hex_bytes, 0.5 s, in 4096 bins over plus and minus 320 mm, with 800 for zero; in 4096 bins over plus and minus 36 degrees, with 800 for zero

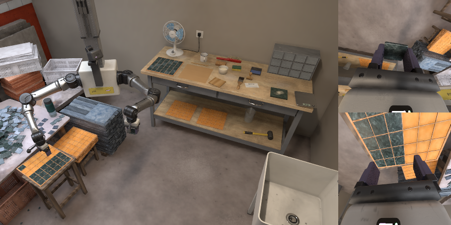R -1028 1520 1270, 0 100 0, -85 0 53, 83. L -263 1204 1197, -1 100 0, -96 0 27, 47. Base. Camera 2222, 0 65 76, 100 1 0

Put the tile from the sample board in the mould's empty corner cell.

7016F15A68008008000008008008008008008008F4800800800
